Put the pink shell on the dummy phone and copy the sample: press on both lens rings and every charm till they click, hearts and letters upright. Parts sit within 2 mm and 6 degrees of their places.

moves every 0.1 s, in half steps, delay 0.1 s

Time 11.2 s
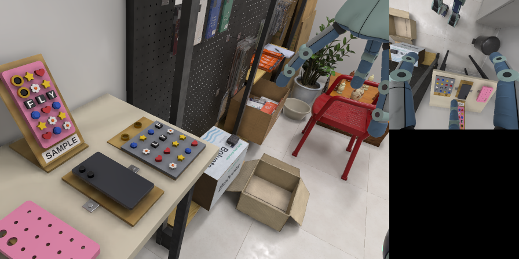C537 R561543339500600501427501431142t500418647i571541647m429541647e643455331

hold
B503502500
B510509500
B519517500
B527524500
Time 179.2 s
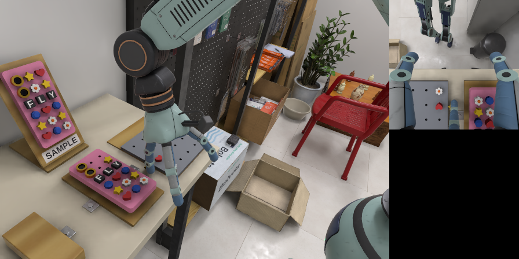C537 R508603347537591480418521447142t500418647i571541647m429541647e548489348

R490502511
R486502511
R484500510
R480500511
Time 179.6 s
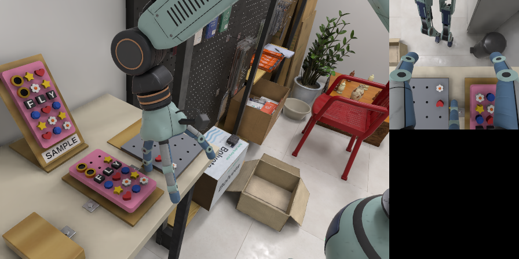C537 R506603349537591480418521447142t500418647i571541647m429541647e547490348

R480500513
R480502513
R478500513
R478500511
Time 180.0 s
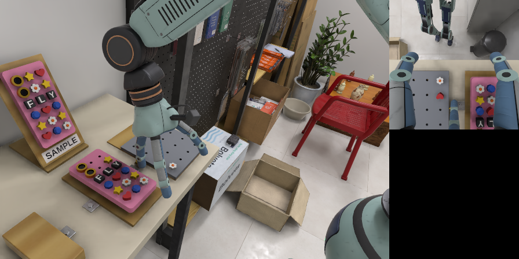C537 R502603351537591480418522447142t500418647i571541647m429541647e545493349

R477500514
R475500514
R475500514
R475502514
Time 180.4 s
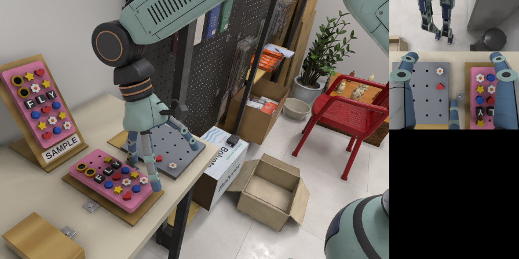C537 R496603354537591480418522447142t500418647i571541647m429541647e543497350

R473500515
R475500514
R477500514
R478502513
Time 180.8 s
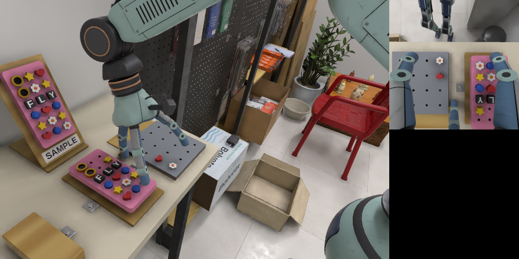C537 R490603358537591480418522447142t500418647i571541647m429541647e539503352

R478500513
R478500513
R479500515
R479502515
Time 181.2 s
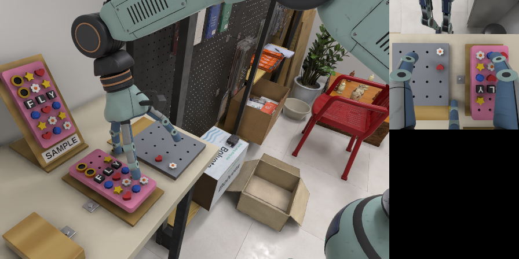C537 R486603360537591480418522447142t500418647i571541647m429541647e538507353

R478500513
R480502511
R480500511
R482500510
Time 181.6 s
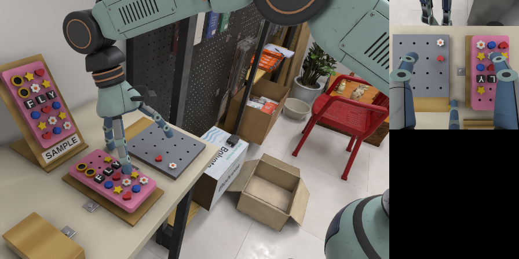C537 R482603363537591480418522447142t500418647i571541647m429541647e535513354

R486500510
hold
R498500500
hold
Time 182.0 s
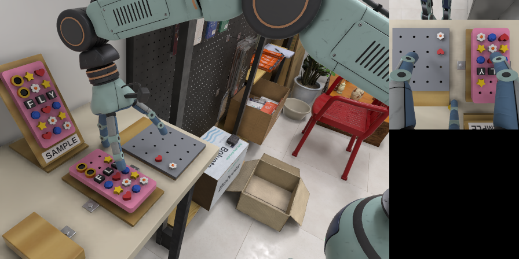C537 R479603365537591480418522447142t500418647i571541647m429541647e534517354

hold
hold
R501500496
R504498491
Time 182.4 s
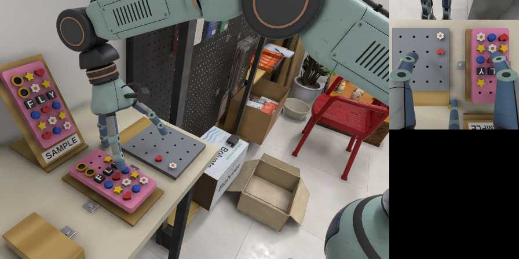C537 R479603365537591480418522447142t500418647i571541647m429541647e534517354

R501496487
R497496486
R494498491
R493500496
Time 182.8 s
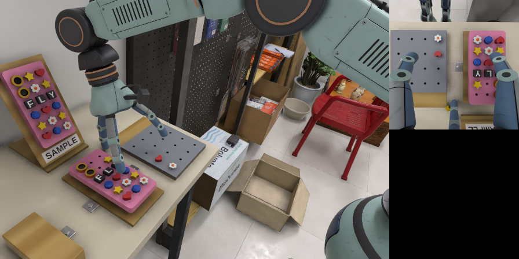C537 R479602362537591480418522447142t500418647i571541647m429541647e534516353

hold
hold
R500500498
hold
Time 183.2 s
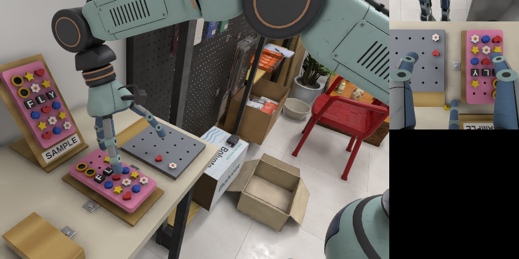C537 R478602362537591480418522447142t500418647i571541647m429541647e533517353

R500500500
hold
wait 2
R507500504
R512500509
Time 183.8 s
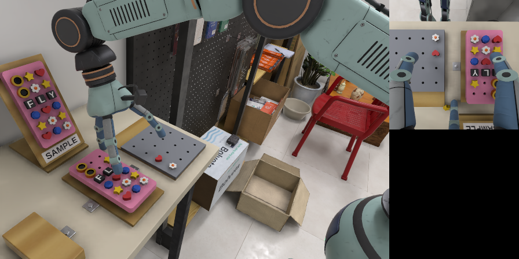C537 R478602362537591480418522447142t500418647i571541647m429541647e533517353

R509500512
R503500512
R496500511
R494500510
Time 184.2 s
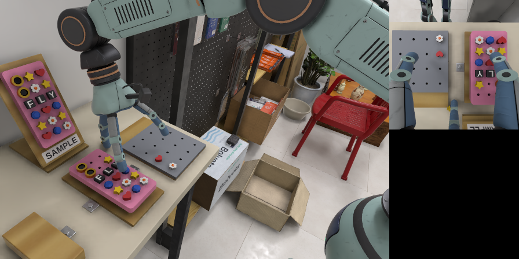C537 R480602364537591480418522447142t500418647i571541647m429541647e534515354

R494500510
R492500510
R490500511
R492500510
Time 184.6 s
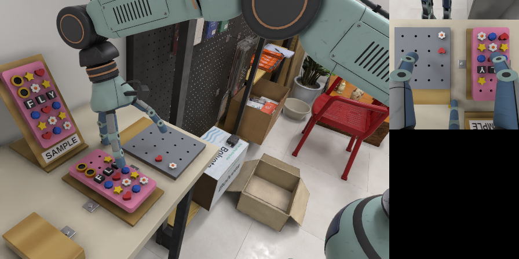C537 R478602366537591480418522447142t500418647i571541647m429541647e533518355

R493500512
R493500514
R495502514
R497500515
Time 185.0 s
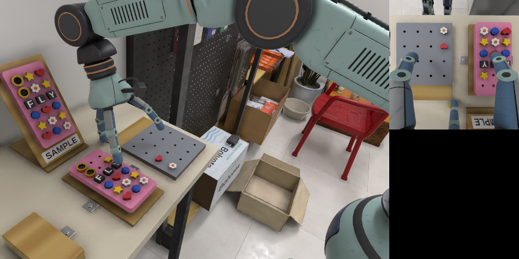C537 R476602369537591480418522447142t500418647i571541647m429541647e533522356

R497500515
R497500513
R499498504
R501492496
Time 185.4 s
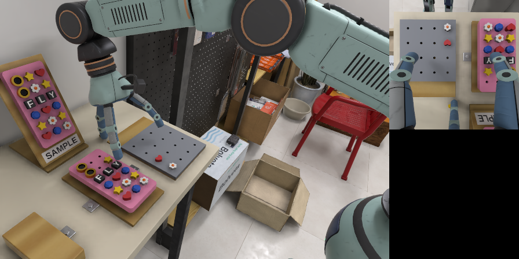C537 R476602372537591480418522447142t500418647i571541647m429541647e532525357

R501482487
R500478484
R500486490
R499496496498500500500
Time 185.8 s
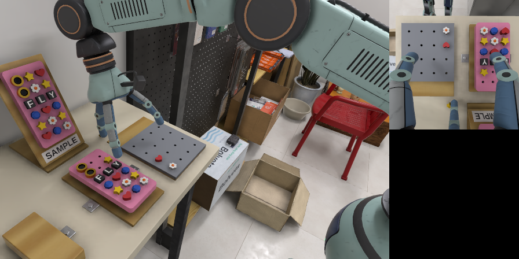C537 R476599370537591480418522447142t500418647i571541647m429541647e533522356

hold
R500500500
hold
hold
R493498514
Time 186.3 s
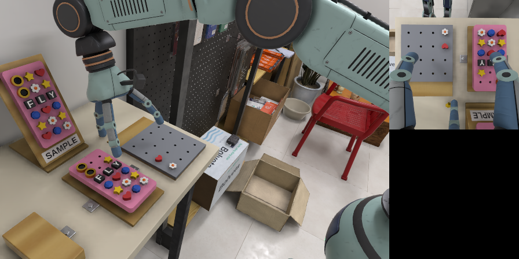C537 R476599369537591479418521447142t500418647i571541647m429541647e533521356

R486496526
R482500529
R485504524
R493508512
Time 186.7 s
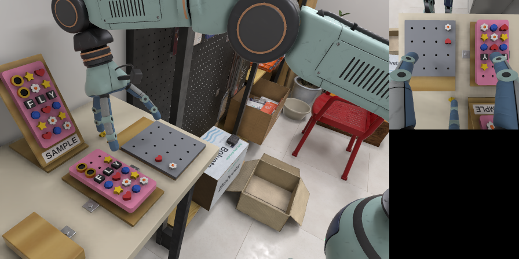C537 R473598373537591479418521447142t500418647i571541647m429541647e531530358

R500510502
R504508499
R508504498
R510502498
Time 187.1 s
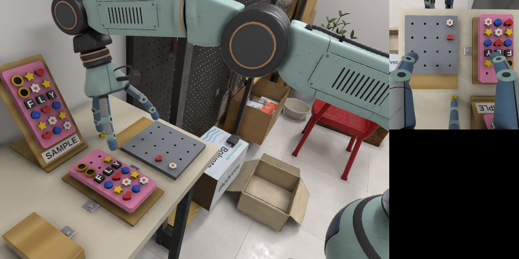C537 R473600375537591479418521447142t500418647i571541647m429541647e531534358

R509500496
R507500496
R508500498
R506502499
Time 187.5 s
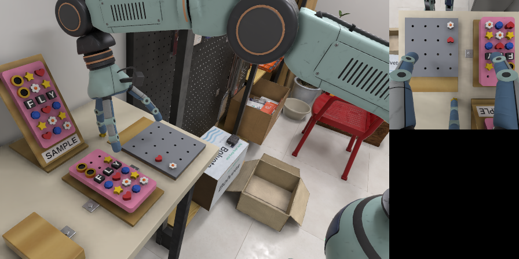C537 R475600374537591479418521447142t500418647i571541647m429541647e532527358

R506500499
R505500497
R506500499
R504498499
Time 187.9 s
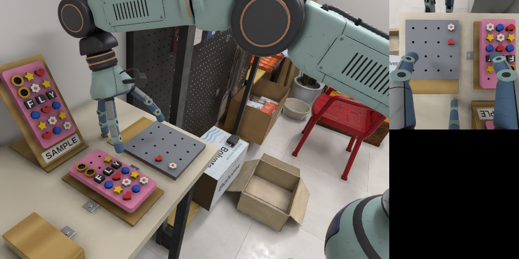C537 R476600374537591479418521447142t500418647i571541647m429541647e533525358

R502494500
R501492494
R499490486
R497490478
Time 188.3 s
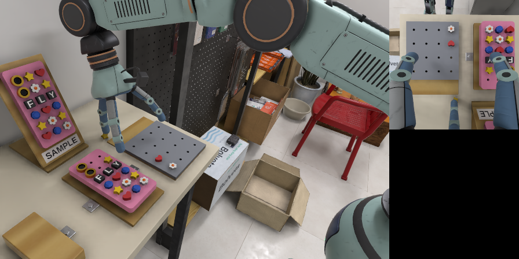C537 R477599373537591479418521447142t500418647i571541647m429541647e533523358

R497492472
R499496480
hold
hold
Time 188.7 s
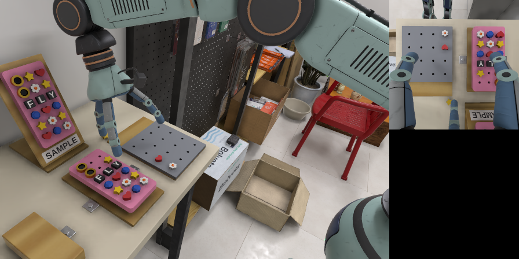C537 R476598368537591479418521447142t500418647i571541647m429541647e533520356

hold
hold
R490508500
R484516502
R486522501
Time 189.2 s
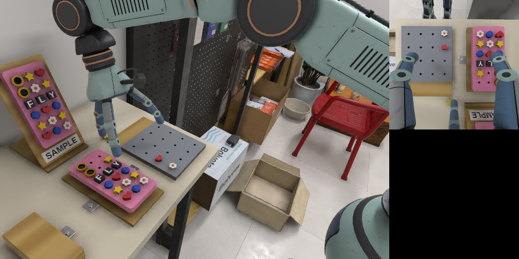C537 R475598368537591479418521447142t500418647i571541647m429541647e533522356

R492522502
R496516501
R499510502
R502502508
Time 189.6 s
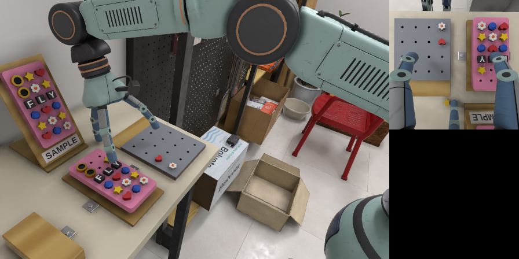C537 R473603369537590479418521447142t500418647i571541647m429541647e531528356

R505500511
R503500514
R502500516
R502500518
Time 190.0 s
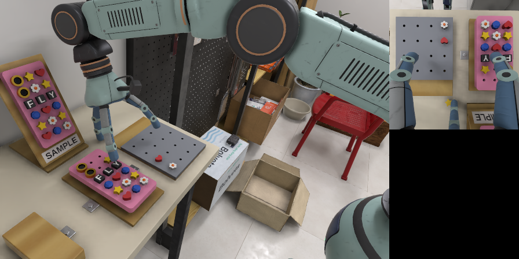C537 R474603371537591479418521447142t500418647i571541647m429541647e531528357

R502502518
R502502516
R502500516
R500498516
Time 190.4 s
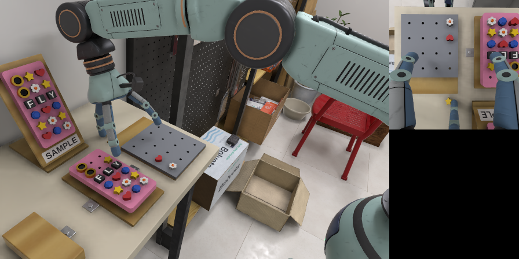C537 R474603374537591479418521447142t500418647i571541647m429541647e531531358

R500500516
R501502514
R501500512
R501494504
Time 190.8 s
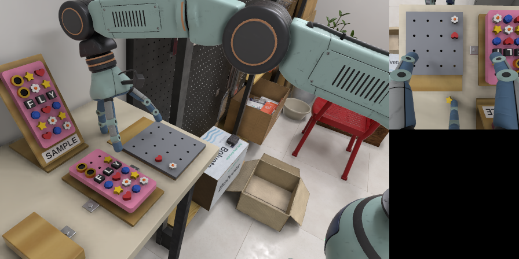C537 R474603378537591479418521447142t500418647i571541647m429541647e531534360

R501490494
R501480485
R502474483
R504482489
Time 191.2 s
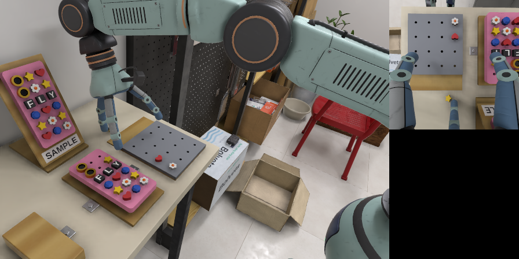C537 R474601377537591479418521447142t500418647i571541647m429541647e532531360

hold
hold
hold
R500498500
hold
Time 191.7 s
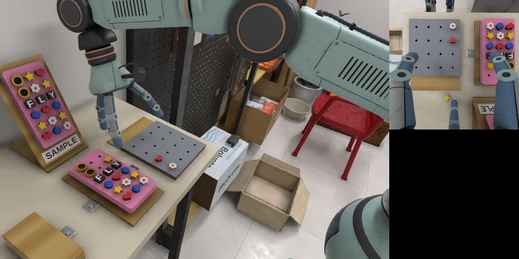C537 R475598376537591479418521447142t500418647i571541647m429541647e532528359

hold
hold
R499500502500498502500t500512500i490494500m510494500
R499498502501498504500
R497496503503496505500t500511499i491495499m509495499
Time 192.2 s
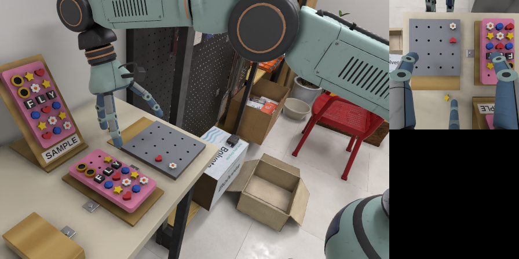C537 R475598376536591479418521447142t500421647i569540647m431540647e532528359

R497496505504496507500t500507499i492495499m508495499
R497496505502496510500t500506500i491495500m509494500
R495496505502494510500t500505500i490494500m510494500
R495496505504494509500t500506500i490494500m510494500
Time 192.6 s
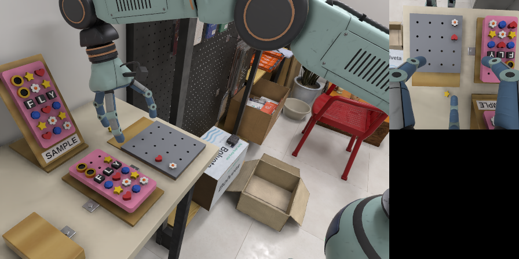C537 R474598377532593482419517445114t500434646i556532647m444532647e534522359

R495496505504496509500t500507500i490494500m510494500
R493496506502496510500t500508500i490494500m510494500
R496498507502496510500t500508500i490494498m510494498
R496498507504494509500t500508500i490494494m510494494
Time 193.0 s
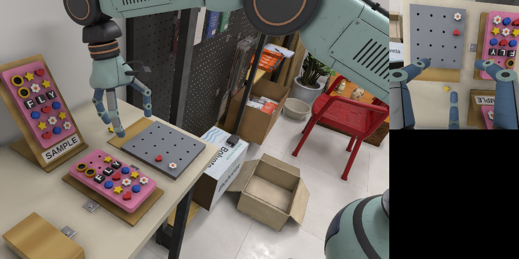C537 R473597378526595485420513442090t500442646i544525647m456525647e535517358

R495496505504494509500t500508500i490494490m510494490
R495498505504496509500t500508500i489494488m511494488
R496498507502496510500t500512494i490494491m510494491
R496500507502494510500t500512491i490495495m510495495
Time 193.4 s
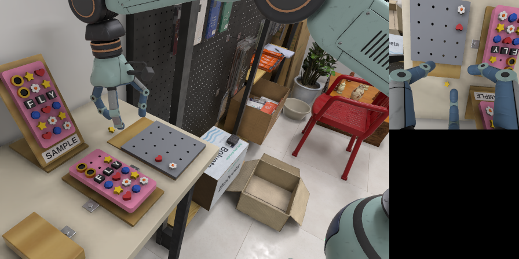C537 R471596380519598489421509439059t500453646i529516635m471516635e538511358

R495500505504494509500t500512489i491495499m509495499
R495500505504496509500t500512491i495497500m505498500
R495500505502496510500t500509495i496498500m504498500
R496502507502496510500t500507498
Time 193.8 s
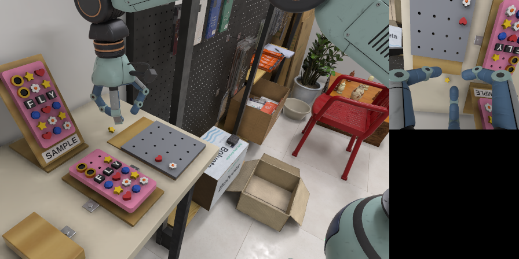C537 R470596381513599492423505436035t500470634i520511633m480512633e540507358

R496504507504496507500t500505499
R495504505504494507500t500505500
R495504505504494509500t500503500
R495504505502496510500t500504498i497498498m503498498
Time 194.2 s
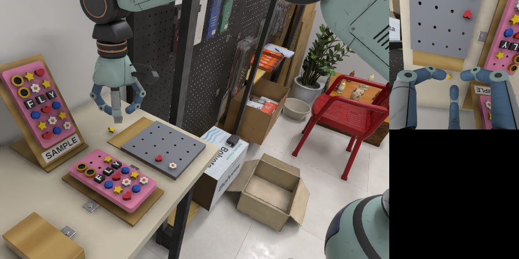C537 R469597382508600494425502433028t500476633i518511633m482511633e540505358

R495506505502496510500t500500499i500499500m500499500
R495506505504494509500t500501500
R496506507504494509500i501501501m499501501
R496508507502496510500
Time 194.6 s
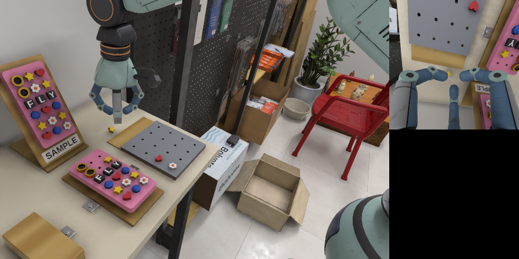C537 R468598384501600497428498430025t500478632i517510632m483510632e542502358

R495510505502496510500
R495510505504494509500
R495510505504494509500
R496510507502496510500
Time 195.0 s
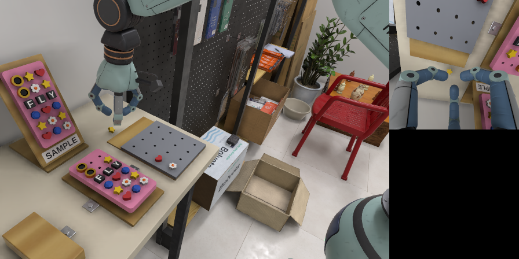C537 R466600385494600499431495428026t500479633i518511633m482511633e543501358

R496512507502496510500
R497514505504496509500
R495514505504496509500
R495514505502496508500
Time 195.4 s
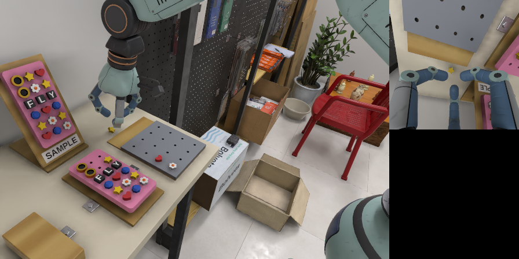C537 R465603386487599501434492425026t500479633i518511633m482511633e544499359

R496514507
R496516507500498502500
R495516505
R495514505
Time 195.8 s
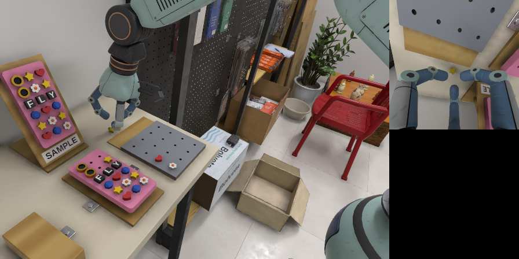C537 R464606388483599501436490424026t500479633i518511633m482511633e544501359

R495512505
R497508503
R499506502
hold
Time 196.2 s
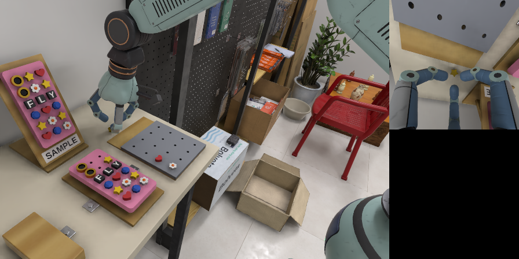C537 R463609389483599501436490423026t500479633i518511633m482511633e543503360

hold
hold
hold
hold
R495516497t500505500i496497500m504497500
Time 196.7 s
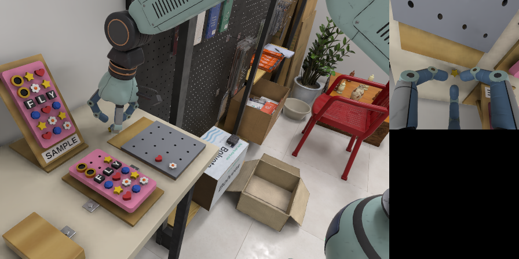C537 R463609389483599501436490423026t500479633i518511633m482511633e543503360

R491530498
R493530497t500505500i496497500m504497500
R496518499t500504500i495497500m504497500
R500508500t500504500i495498500m504498500
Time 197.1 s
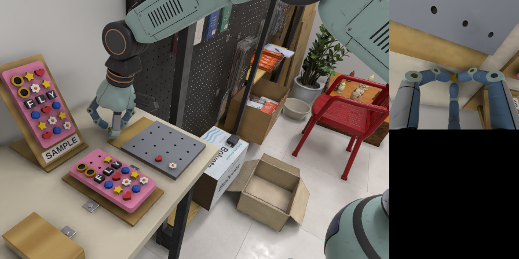C537 R462614388483599501436490423016t500484632i514508633m486508633e541506361

Rt500504500i495498500m505498500
Rt500500499i498499498m502500499
Rt500502498i496496496m504498497
Rt500503497i494495494m506497495
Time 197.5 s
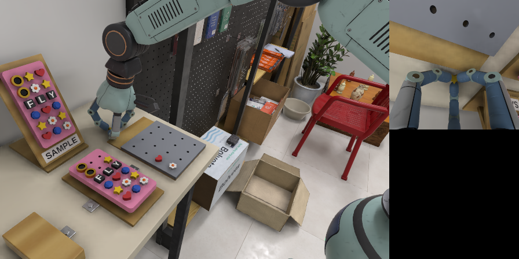C537 R462614388483599501437490423012t500486633i512508634m488507633e541507361

Ri494496496m505497496
hold
hold
Ri495495496m504498498
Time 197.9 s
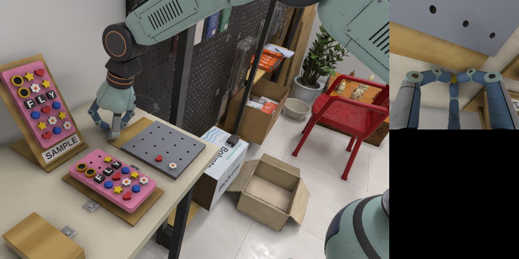C537 R462615388483599501437490423012t500485632i512507633m489506632e541507361

R500498500
R500488500
R498480500
R500484500
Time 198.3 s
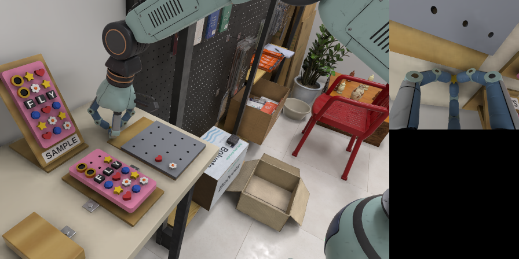C537 R462612388483599501436490423012t500485633i512507633m489506632e541506360

R500494500
hold
hold
R511484495500506498500t500505497i493494494m505497497
R525468492499514494500t500507495i490492492m508495495
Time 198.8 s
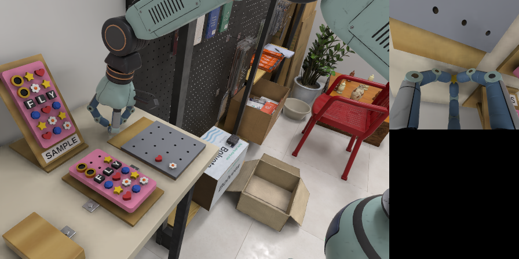C537 R462612388483599501436490424012t500485633i512507633m489506632e542504360

R538474487498522490500t500508495i489492491m509495494
R550492484497526488500
R556500483497530486500m508495495
R557500480497532486500t500508494m507496495
